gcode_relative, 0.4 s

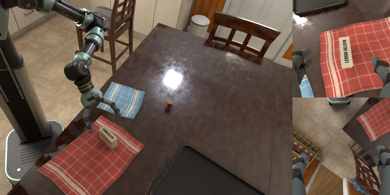R 623 11 1386, 0 0 -100, 0 100 0, 126, tips 0 -75 146, 12 74 147, -12 74 147. L 449 431 1035, 57 30 -76, 33 -94 -12, 117, tips 0 68 145, 12 -66 146, -12 -66 147. Camera 989 332 1812, -59 30 -75, 34 93 11

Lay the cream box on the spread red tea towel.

T1 G91 G1 X0.0 Y0.0 Z0.3
T2 G91 G1 X-5.4 Y9.8 Z0.4 A-1.0 B12.4 C-9.6 S115.7
T2 M100 (thumb) 0.0 -1.7 0.7
